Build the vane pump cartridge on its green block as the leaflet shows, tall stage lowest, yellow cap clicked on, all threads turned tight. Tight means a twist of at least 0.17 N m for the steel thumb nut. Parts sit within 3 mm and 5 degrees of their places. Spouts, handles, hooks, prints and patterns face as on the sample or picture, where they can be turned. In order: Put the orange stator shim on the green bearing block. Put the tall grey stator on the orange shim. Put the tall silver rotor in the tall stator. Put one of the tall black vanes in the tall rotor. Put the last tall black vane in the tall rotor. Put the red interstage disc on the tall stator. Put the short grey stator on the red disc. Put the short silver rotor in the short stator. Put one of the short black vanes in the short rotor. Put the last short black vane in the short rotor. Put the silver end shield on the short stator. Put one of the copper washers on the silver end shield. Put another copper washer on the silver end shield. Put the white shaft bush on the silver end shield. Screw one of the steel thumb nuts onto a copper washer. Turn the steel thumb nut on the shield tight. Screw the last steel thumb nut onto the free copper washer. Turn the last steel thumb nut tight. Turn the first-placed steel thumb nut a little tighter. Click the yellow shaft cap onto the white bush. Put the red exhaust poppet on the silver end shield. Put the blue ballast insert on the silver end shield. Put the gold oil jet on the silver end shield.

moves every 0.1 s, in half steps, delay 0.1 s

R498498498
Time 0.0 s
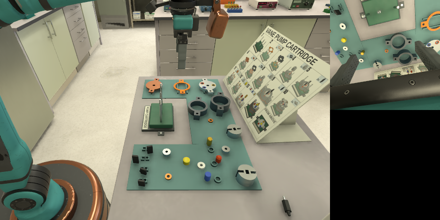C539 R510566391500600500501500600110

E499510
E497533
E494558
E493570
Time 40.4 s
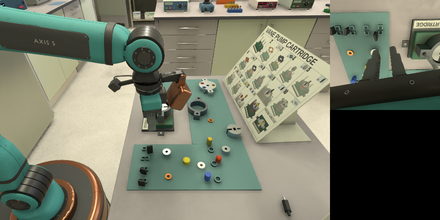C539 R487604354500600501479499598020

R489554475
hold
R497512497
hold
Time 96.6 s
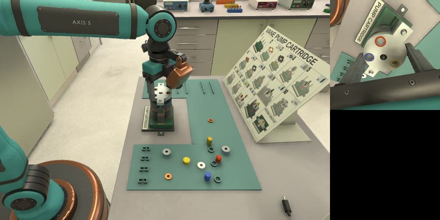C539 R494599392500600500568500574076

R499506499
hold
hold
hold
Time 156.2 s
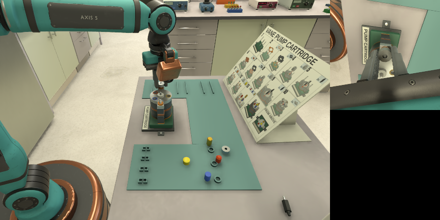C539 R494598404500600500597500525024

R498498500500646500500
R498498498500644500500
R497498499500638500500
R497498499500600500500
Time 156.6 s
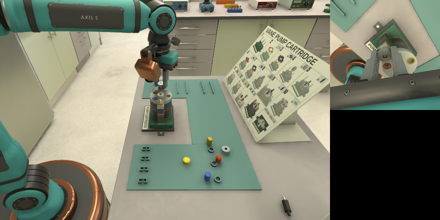C539 R494598404500600500584500446024

R499496499500556500500
hold
hold
hold
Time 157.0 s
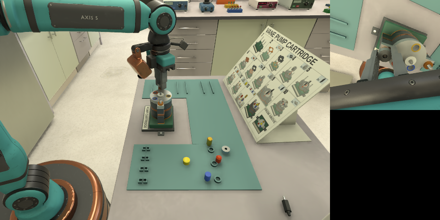C539 R494598404500600500553500415024

hold
R498496499500500500510
R498496499500500500509
hold
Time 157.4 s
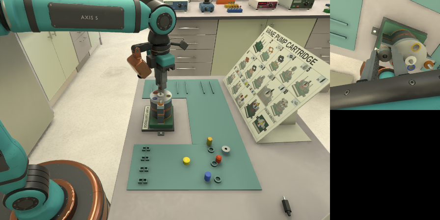C539 R494598404500600500553500415034

hold
R498498499500476500500
R498498499500432500500
R498498499500392500500
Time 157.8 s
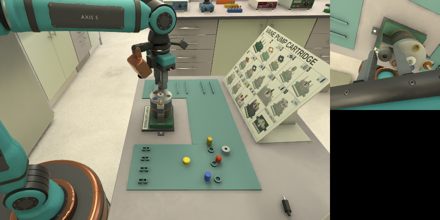C539 R494598404500600500558500419033

R498498499500368500500
R499498498500360500500
R497498499500358500500
R497498499500356500500
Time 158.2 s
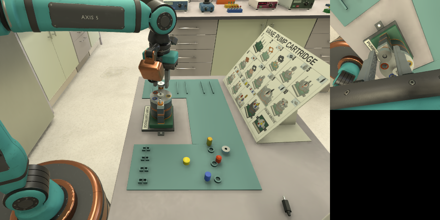C539 R495598404500600500597500477033

R498498498500356500500
R498498498500356498500
R498498499501356498500
R496498498501356498500
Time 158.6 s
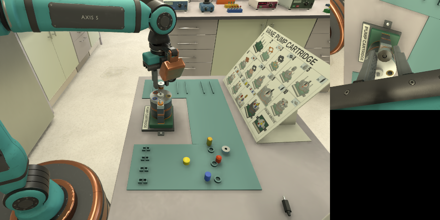C539 R494598404500600500583500555033

R498498499500356500500
R499496498500356500500
R497496499500356500500
R498496499500356500500
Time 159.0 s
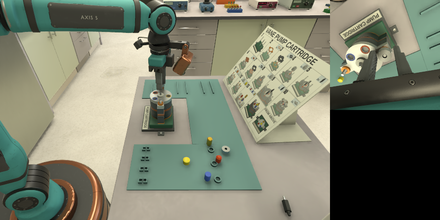C539 R494598404500600500517500599033

R498498498500356500500
R498486498502380500500
R499466497502424501500
R511452485502456501506
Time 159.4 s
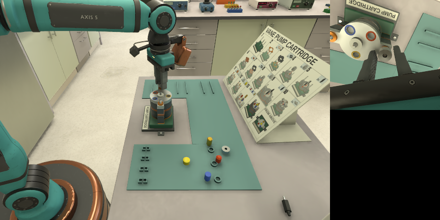C539 R494597404500600500445500584033

R532454462500468500500
R555472437500466500500
R575498417500458500500
R583520408500454500500
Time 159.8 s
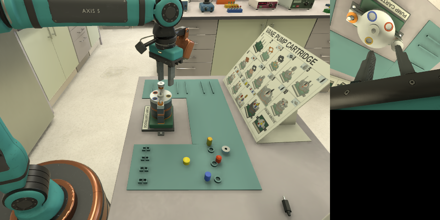C539 R500591398500600501429499570039

R587534403500450500500
R587540401499450498500
R587542401499448498500
R588542401499448498500
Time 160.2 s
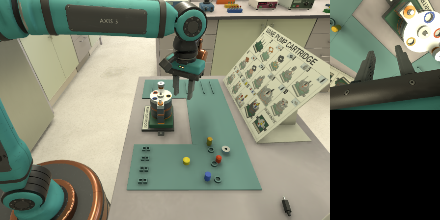C539 R515596382500600501412499548039

R588542403500448500500
R589542401500450500500
R588542402497450499500
R587542402498450499500
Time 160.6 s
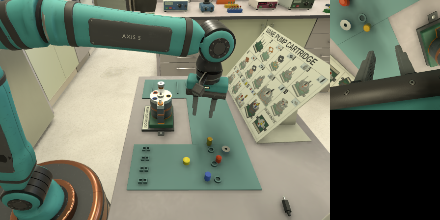C539 R530604366499600501402499521039

R585544406498450498500
R572548420500458500500
R548554445500472500500
R525548471500484500500
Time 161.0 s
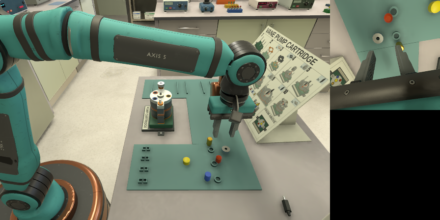C539 R543611352499600501400499494039

hold
R502512496
hold
hold
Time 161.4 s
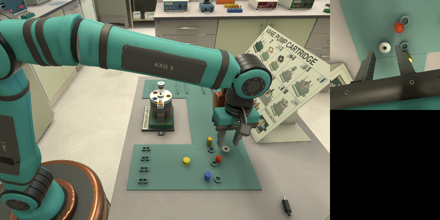C539 R545617349499600500401499490039

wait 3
R498498502
hold
hold
R498496502
hold
hold
R498512500500500498500
R498528500
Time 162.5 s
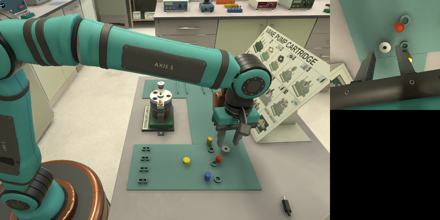C539 R545617350499600500401499490039

R498540500
R498542500
R498530500
hold
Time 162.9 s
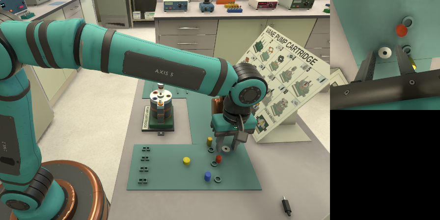C539 R545623350500600500401500490039

R498504500
hold
R498498502500500500480
hold
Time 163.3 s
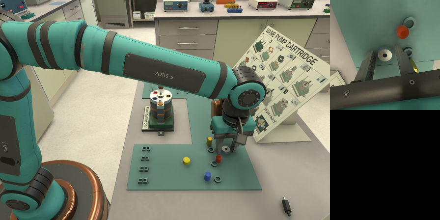C539 R545625350500600500401500490039

hold
R498498500
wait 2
R498478500500500500490
R494456501
R481432510500492500500
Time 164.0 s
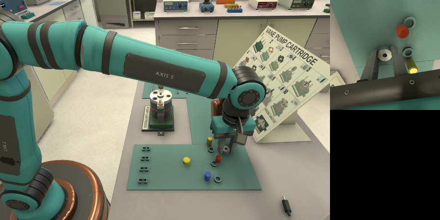C539 R545624350500600500401500490024

R461420522500484500500
R433422537500470500500
R410428550500460500500
R396434558500454500500
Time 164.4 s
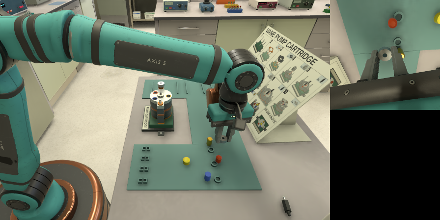C539 R540613353500600500402500482024

R390438561500452500500
R389440563500452500500
R389440563500452500500
R388440562500450500500
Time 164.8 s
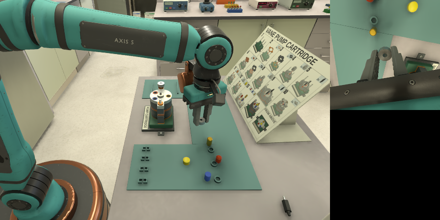C539 R523603362500600500410500457024

R388440563502450501500
R390440561502450501500
R393446559502454501500
R416472546500464500500
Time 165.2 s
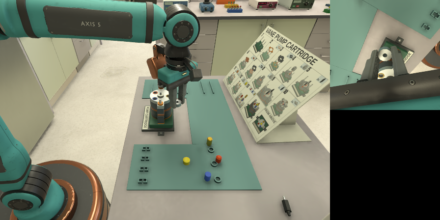C539 R505593373500600500426500433024

R443502530500476500500
R471514515
R487510506501494502500
hold
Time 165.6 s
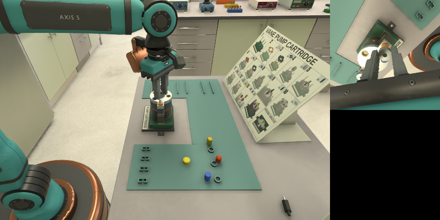C539 R494591379501600500438500422024

hold
hold
R499504498
R499508498497500500500
R500514500
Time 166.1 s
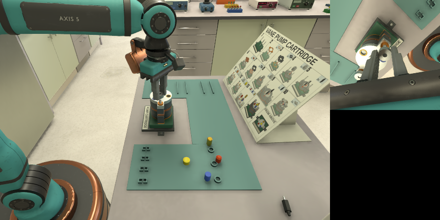C539 R494592379500600501439500421024

R500514500
R500516500500500500500
R497516500
R497512500
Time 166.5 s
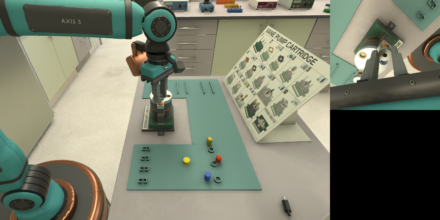C539 R494595379500600499439499421024

R497506500
hold
hold
R498502501500544500500
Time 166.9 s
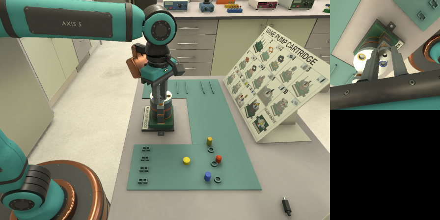C539 R494596379500600500439500421024

R498502501500590500500
R497502500500624500500
R497502500500638500500
R497502501500642500500
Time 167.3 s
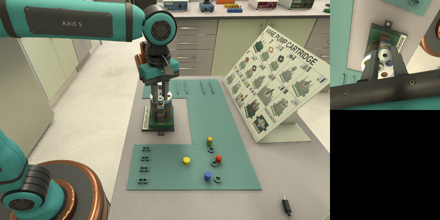C539 R494596379500600500409500458024

R497502501500644500500
R498502500500644500500
R498502500500644500500
R498502501500642500500
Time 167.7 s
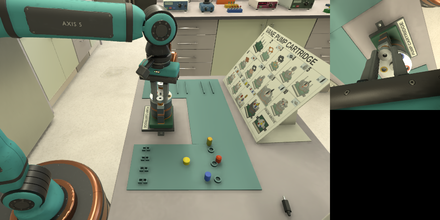C539 R494596379500600500407500536024

R498502501500642500500
R497502500500644500500
R497502500500644500500
R497502501500644500500
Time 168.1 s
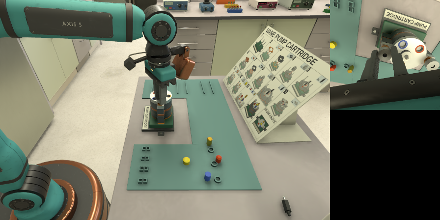C539 R494596379500600500461500592024

R497502501500644500500
R496502502500644500500
R496502500500644500500
R496502501500644500500
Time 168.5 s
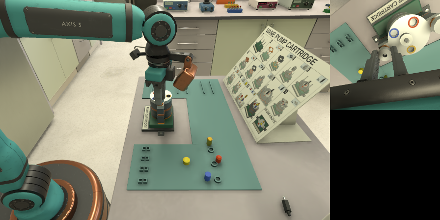C539 R494596379500600500539500592024

R496502502500644500500
R497502503500644500500
R496502502500644500500
R497502501500642500500
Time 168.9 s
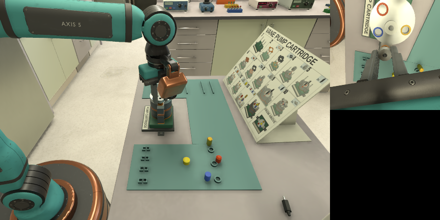C539 R494596379500600500594500535024

R498502501500642500500
R498502502500644500500
R498502502500644500500
R498502501500644500500
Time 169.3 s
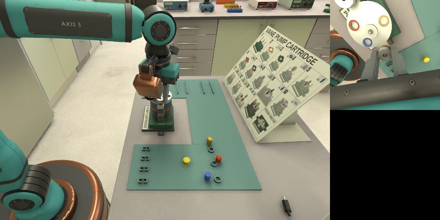C539 R494596379500600500590500457024

R498502501500636500510
R499502501500598500509
R499502502500556500500
hold
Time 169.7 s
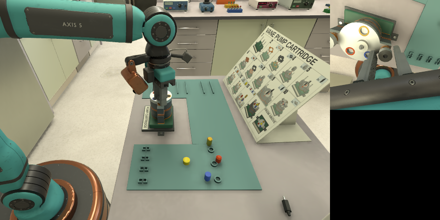C539 R494597379500600500543500410033

hold
hold
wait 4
R497498497
hold
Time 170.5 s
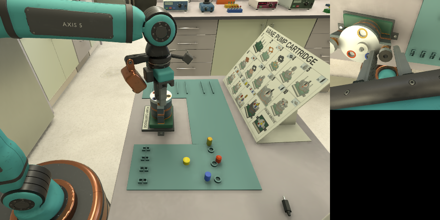C539 R494597379500600500538500407033

hold
hold
hold
R498496499500454500500
R498496499500408500500
